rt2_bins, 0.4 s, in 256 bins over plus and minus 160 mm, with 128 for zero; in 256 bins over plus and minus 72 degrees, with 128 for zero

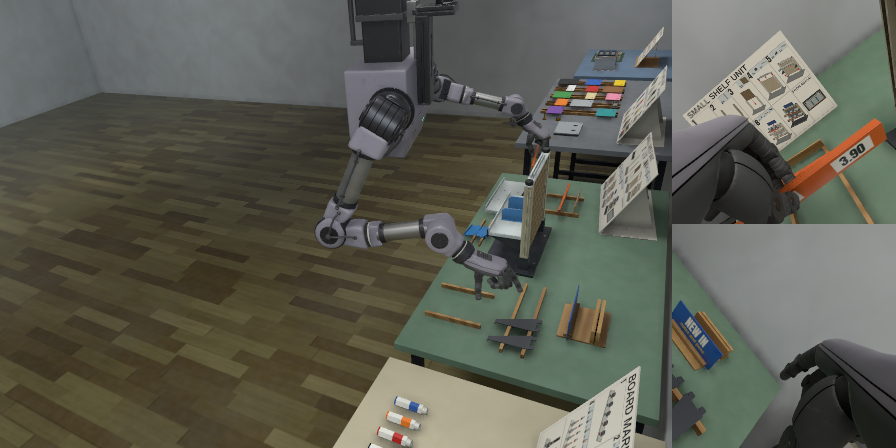R 351 -303 225, 26 -12 -96, 96 11 25, 64, tips 15 -7 124, 25 100 126, 5 43 74, -11 40 66, -27 37 59. L 417 640 228, -4 2 -100, -99 9 4, 3, tips 15 -37 124, 21 -55 125, 5 -55 125, -12 -43 56, -28 -40 51. Base. Camera 406 -1460 1095, -34 80 -49, 94 34 -10

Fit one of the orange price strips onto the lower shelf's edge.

0 128 128 128 128 128 128 86 128 128 128 128 128 128 128 128 128 128 128 128 128 128 128 128 128 128 128 128 128 255 128 128 128 128 128 128 128 128 128 128 128 128 128 128 128 104 131 138
